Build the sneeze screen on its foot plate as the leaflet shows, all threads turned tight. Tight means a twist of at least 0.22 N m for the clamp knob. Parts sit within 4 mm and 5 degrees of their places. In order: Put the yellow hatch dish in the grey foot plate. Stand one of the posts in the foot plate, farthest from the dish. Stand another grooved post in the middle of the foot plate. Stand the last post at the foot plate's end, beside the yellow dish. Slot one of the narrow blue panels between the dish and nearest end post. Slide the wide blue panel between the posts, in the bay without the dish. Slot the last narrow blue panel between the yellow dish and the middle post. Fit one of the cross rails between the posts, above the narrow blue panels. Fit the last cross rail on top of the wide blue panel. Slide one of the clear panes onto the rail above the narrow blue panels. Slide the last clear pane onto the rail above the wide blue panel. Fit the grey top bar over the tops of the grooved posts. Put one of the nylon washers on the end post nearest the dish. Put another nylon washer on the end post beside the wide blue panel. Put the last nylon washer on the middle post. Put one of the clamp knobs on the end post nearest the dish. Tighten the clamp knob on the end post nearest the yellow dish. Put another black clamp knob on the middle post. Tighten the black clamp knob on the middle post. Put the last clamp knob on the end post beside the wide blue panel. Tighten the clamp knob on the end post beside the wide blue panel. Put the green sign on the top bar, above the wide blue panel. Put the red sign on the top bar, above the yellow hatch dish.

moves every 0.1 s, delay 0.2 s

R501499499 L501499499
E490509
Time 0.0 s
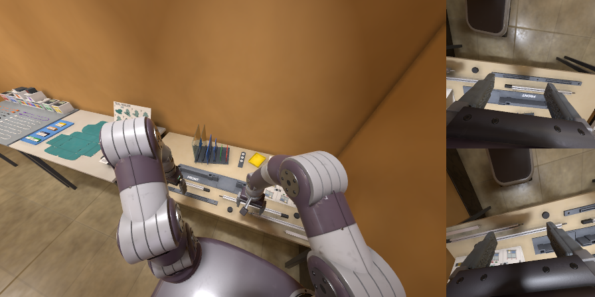C544 R530671328500600500407500538094e540556291 L442656346500600501408500538094e456545304 E522544

E465528
E437551
E421564
E427560
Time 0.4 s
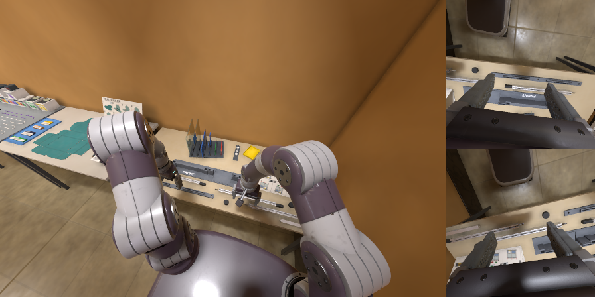C548 R522670331500600500405500530094e535555295 L433655342500600500405500531094e451544301 E517548

E452539
hold
hold
hold
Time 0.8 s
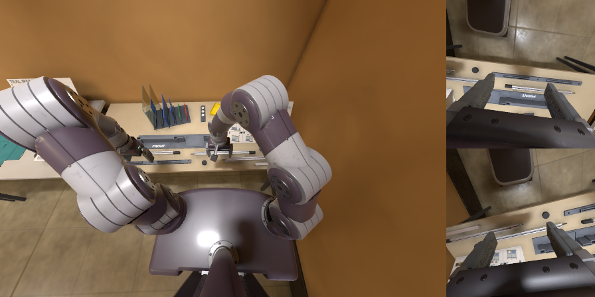C561 R493666338500600500400500502094e516551307 L404651323500600500400500503094e433540289 E501561

hold
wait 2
R504508507500502500460 L500499488
R507517516500505500460 L498499476499499500500
R509524523500507500460 L497499467498499500500
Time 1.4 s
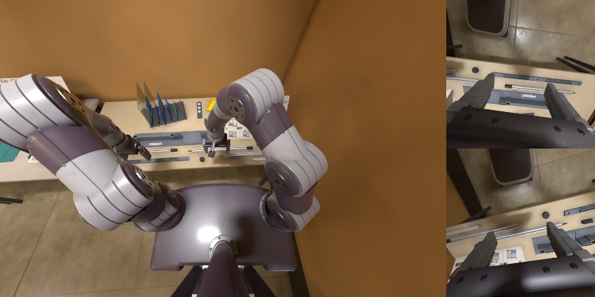C562 R491666338500600500400500500094e514550307 L403651322500600500400500501094e432540288 E500562

R511530529500508500482 L497499462497499500500
R513533532500508500500 L497499465497499500500
R513534533500509500500 L498499472e499496492
R513534533501509500500 L500499484e498497497
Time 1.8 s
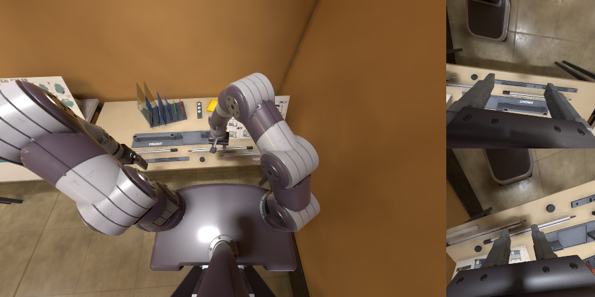C562 R494676348500600499400500510041e514560317 L401651309500600498400500500094e433538282 E500562

R513533531501509500500 Le499499501
R512527526501507500500
R509520520502505500500
R505510510502503500500
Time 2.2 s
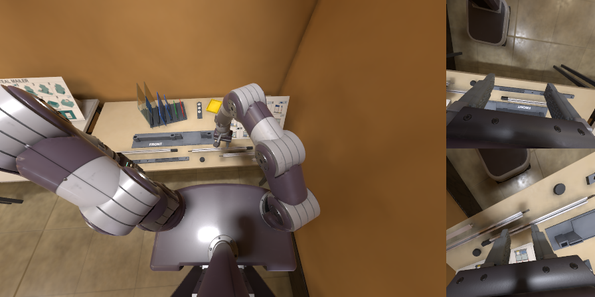C562 R500692362500600498403501523041e516576329 L400651302500600497400500499094e432537280 E500562

hold
R501499499
hold
hold
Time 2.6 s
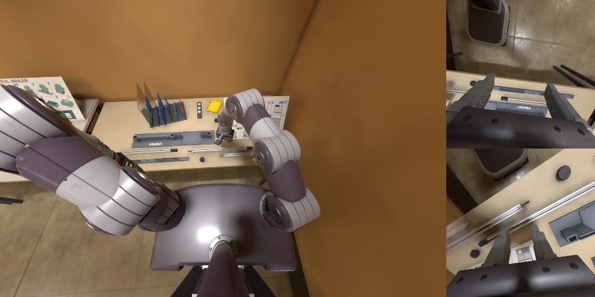C562 R502698367500600499404501528041e517582332 L400651301500600496400500499094e432537279 E500562

hold
hold
R502498499 L501498498
hold
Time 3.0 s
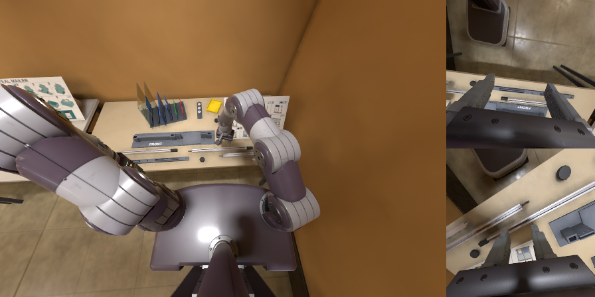C562 R502698367500600500404501528041e517582332 L400651302500600496400500499094e432537280 E500562

hold
hold
hold
B504502500
B512504501
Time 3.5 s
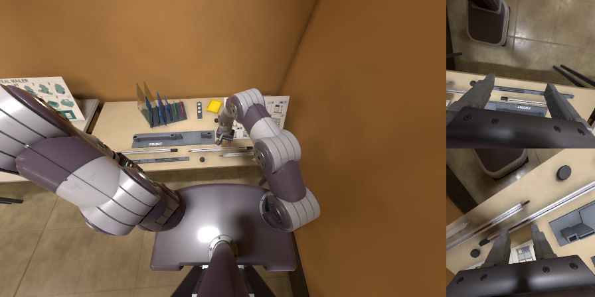C562 R502697367500600500404501528041e517582332 L400651302500600496400500499094e432537279 E500562

B521507502
B530510502
B538513502
B545515502
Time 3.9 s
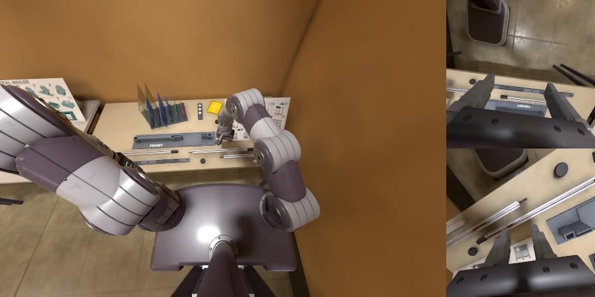C561 R502697368500600500404500528041e517582334 L400651302500600497400500499094e432537281 E500562

B550517503
B555518504
B559520504
B562521504
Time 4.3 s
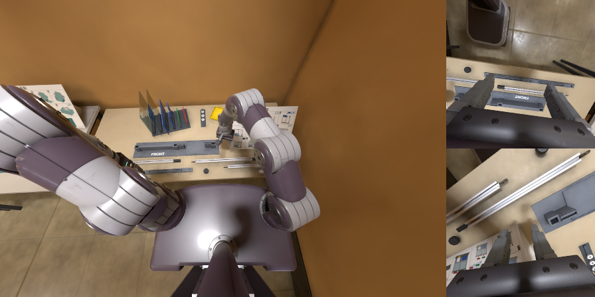C562 R502697368500600500404500528041e516582336 L400651302500600497400500499094e431537283 E500562

B563522504
B564522504
B564521504
B561520504
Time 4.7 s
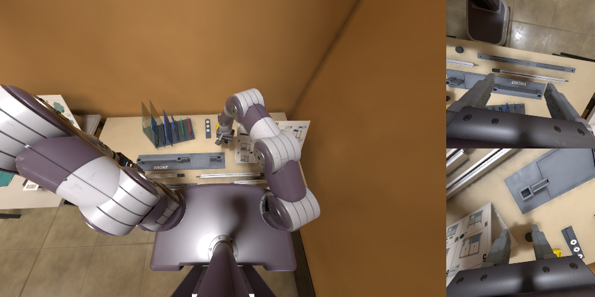C562 R502698367500600500404501528041e517582332 L400651302500600496400500499094e432537279 E500562

B558520503
B555519503
B548516503
B543515503
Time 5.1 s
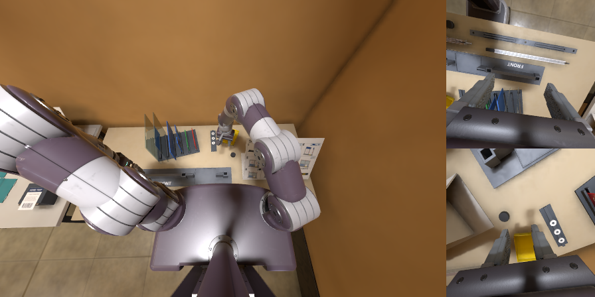C562 R502698367500600500404501528041e517582332 L400651301500600496400500499094e432537279 E500562

B535512502
B528509502
B519506501
B511504501
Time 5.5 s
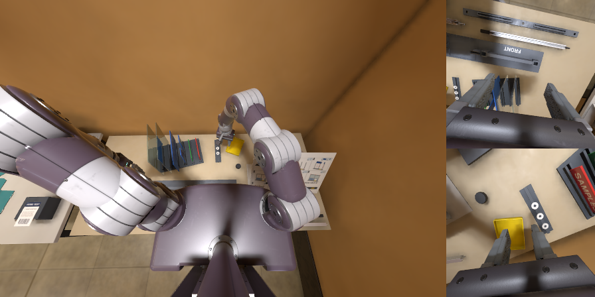C562 R503698366501600499404501528041e518582331 L400651301500600496400500499094e433537278 E500562

hold
L501499498500500500500
hold
L501499500
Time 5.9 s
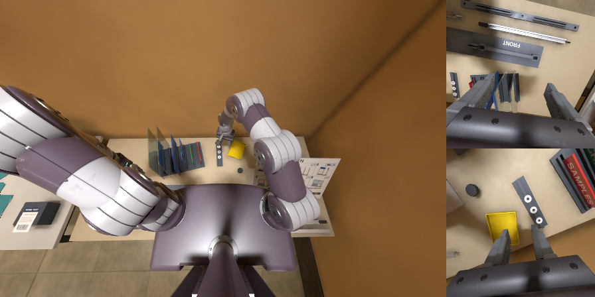C562 R503698366500600499404501528041e518582331 L400651301500600496400500499094e433537278 E500562

hold
hold
hold
hold
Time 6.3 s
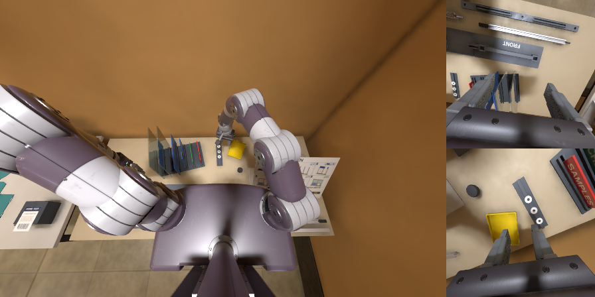C562 R502697367500600500404501528041e517582333 L400651302500600496400500499094e432537280 E500562

hold
R501504499e500505500 L501504499e500505501
R501512500e500513500 L501511500e500512501
R501517500e500518500 L501516500e500518500
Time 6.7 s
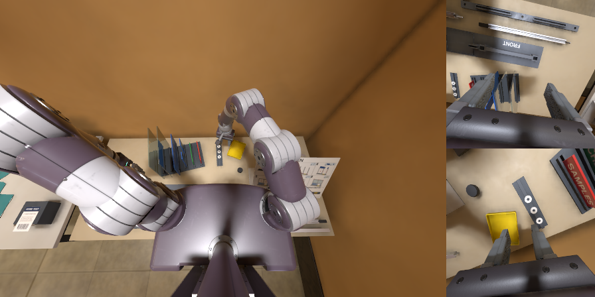C562 R502697367500600500404501528041e517582332 L400651302500600496400500499094e432537280 E500562

R501516499e500517500 L501516499e501517499
R501510498e500511500 L501510498e501512499
hold
hold
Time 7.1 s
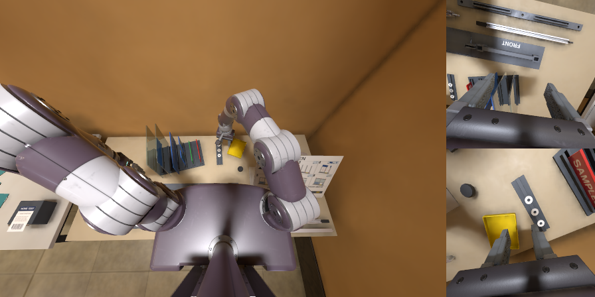C562 R502698367501600499404501528041e517582332 L400651302500600496400500499094e432537279 E500562

hold
hold
hold
R506506508500501500500
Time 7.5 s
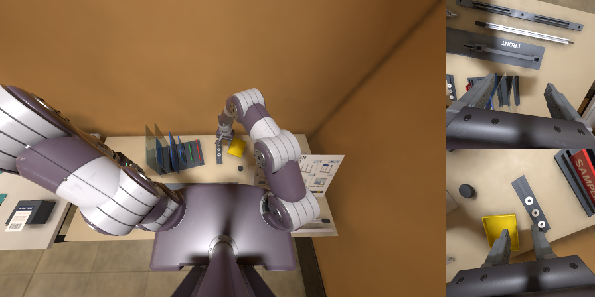C562 R502698367500600500404501528041e517582332 L400651302500600496400500499094e432537279 E500562

R512512517500503500500
R518518524500504501500
R521522528501505501500
R519520526501504500500
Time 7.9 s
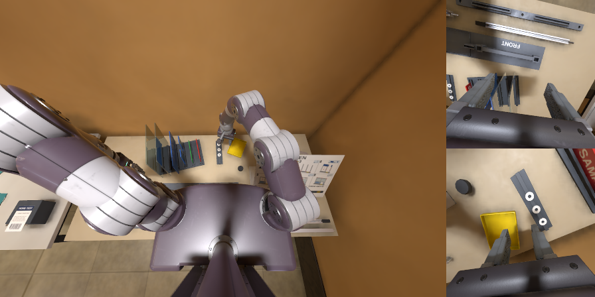C562 R504700370501600499404501529041e519586335 L400651302500600496400500499094e432537280 E500562

R516515520501503500500
R509507510
R503501502501501500500
hold
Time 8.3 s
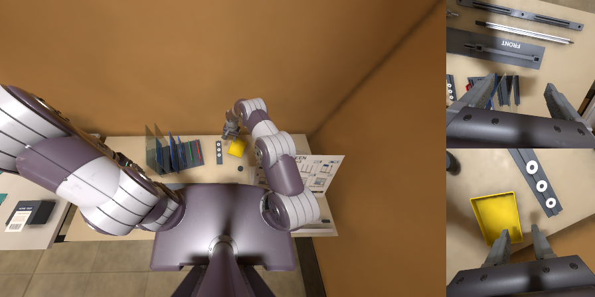C562 R511708381500600499406500535041e525598339 L400651301500600496400500499094e432537279 E500562

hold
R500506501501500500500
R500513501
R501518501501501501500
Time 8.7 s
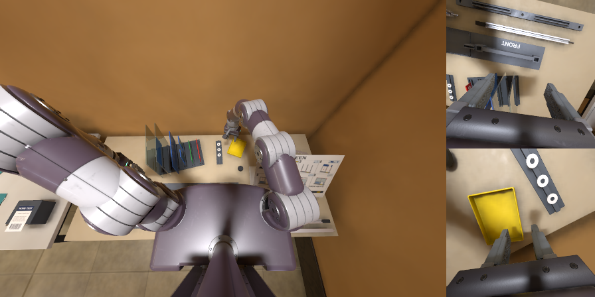C562 R513709383500600500407500536041e525599340 L400651301500600496400500499094e432537279 E500562

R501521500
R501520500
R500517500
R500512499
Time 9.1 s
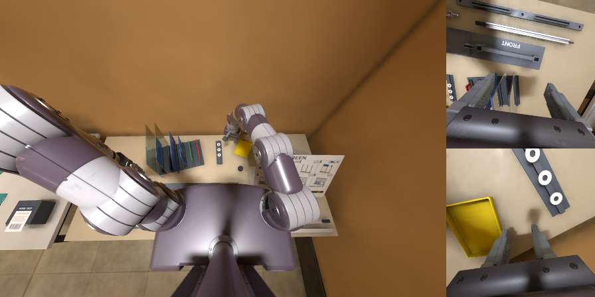C562 R513717384499600501407499537041e525606340 L400651301500600496400500499094e432537279 E500562

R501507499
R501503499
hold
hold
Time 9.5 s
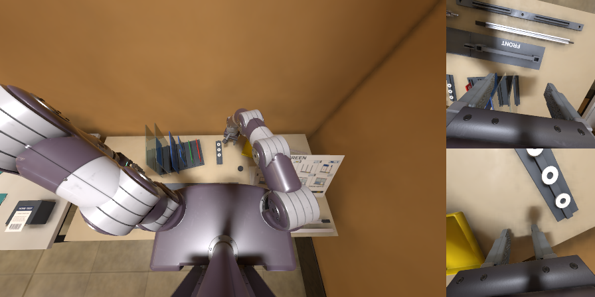C562 R513723384499600501407499537041e525613340 L400651301500600496400500499094e432537279 E500562

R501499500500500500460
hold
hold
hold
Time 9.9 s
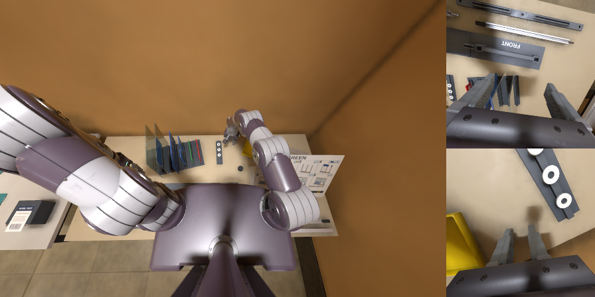C562 R513724384499600501407499537014e525613340 L400651301500600496400500499094e432537279 E500562

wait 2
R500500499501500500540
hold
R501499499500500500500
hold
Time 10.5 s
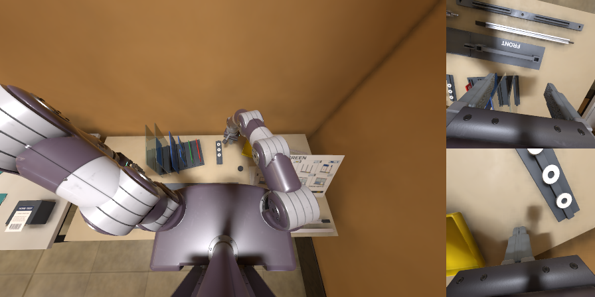C562 R513724384499600501407499537015e525613340 L400651301500600496400500499094e432537279 E500562

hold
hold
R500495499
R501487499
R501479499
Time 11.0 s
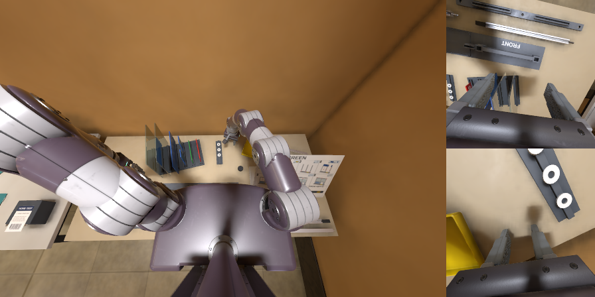C562 R513724384499600501407499537040e525613340 L400651301500600496400500499094e432537279 E500562

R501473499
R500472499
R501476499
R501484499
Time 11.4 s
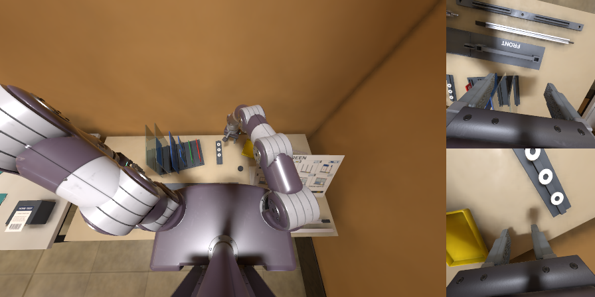C562 R513716384499600501407499537040e525605340 L400651301500600496400500499094e432537279 E500562

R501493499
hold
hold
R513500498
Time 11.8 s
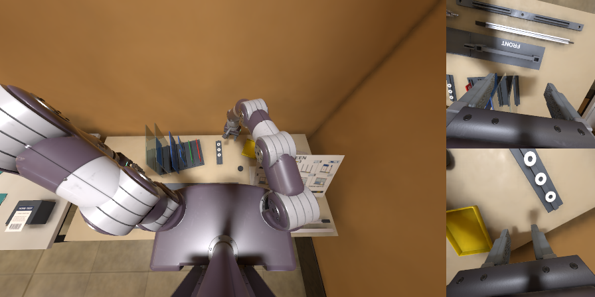C562 R513709384499600501407499537040e525598340 L400651302500600496400500499094e432537279 E500562

R527500496
R540499494499500500500
R546499494
R542500495
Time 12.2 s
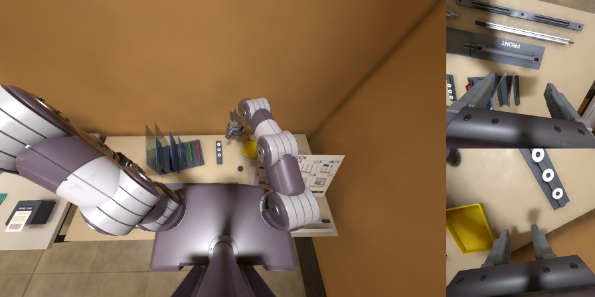C562 R519709383499600501407499537040e529597340 L400651301500600496400500499094e433537279 E500562

R532500495
R518499496
hold
R501499499500500499500
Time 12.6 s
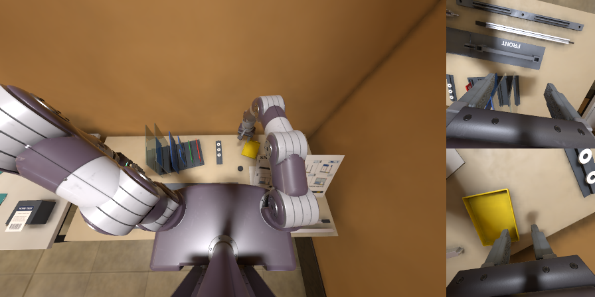C562 R535709381499600500407499537040e539595341 L400651301500600496400500499094e432537279 E500562

R500499500
hold
R500501499
R500506499
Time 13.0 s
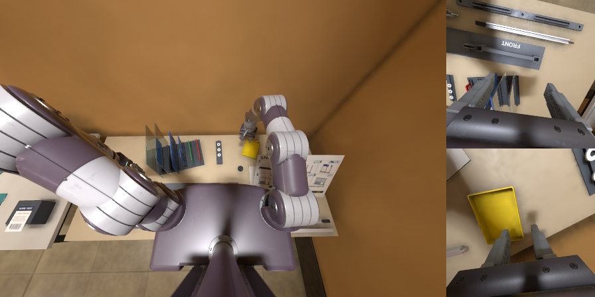C562 R537709381500600500407500537040e540594341 L400651301500600496400500499094e432537279 E500562

R500513500
R500518501
R500522500
R501521500
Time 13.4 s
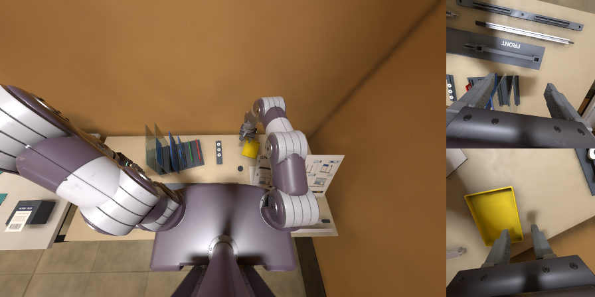C562 R537712381500600500407500537040e540597342 L400651302500600496400500499094e432537279 E500562

R501518499
R500512499
R500507499
R501503499
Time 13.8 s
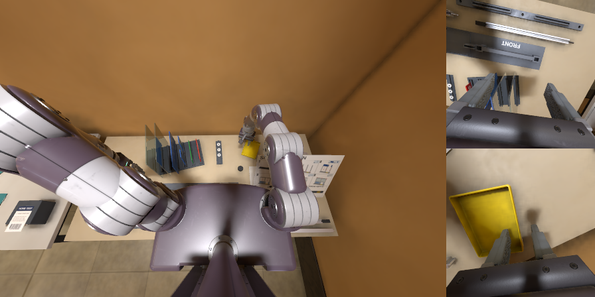C562 R537721381500600500407500537040e540606342 L400651301500600496400500499094e432537279 E500562

hold
hold
R500499500500500500460
hold
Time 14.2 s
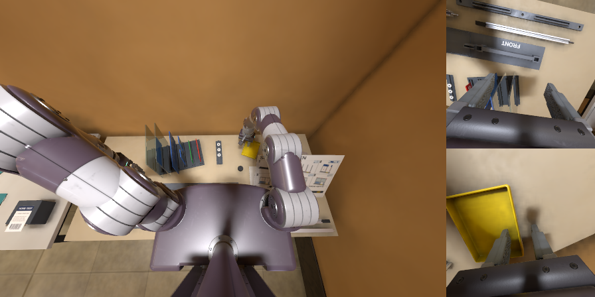C562 R537724381500600500407500537040e540609342 L400651301500600496400500499094e432537279 E500562

R500500499
hold
hold
hold
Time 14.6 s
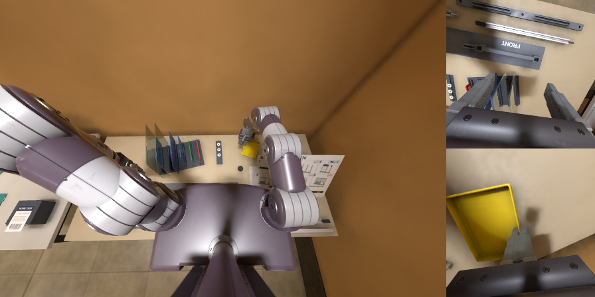C562 R537724381500600500407500537002e540609342 L400651301500600496400500499094e432537279 E500562

R501490499
R500481499
R499473499500502500500
R497471497500505500500
R494476495500509500500
